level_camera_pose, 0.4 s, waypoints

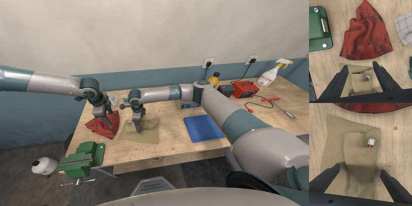R -99 642 379, 0 100 0, 4 0 100, 114. L -272 537 355, -1 100 9, -14 -9 99, 69. Base. Head -8 48. Camera 1578, 0 75 67, 100 0 0
R475661345500600500504500600114 L432634339499600509486491599069 B500500500 E500500

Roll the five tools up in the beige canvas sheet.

R475664345
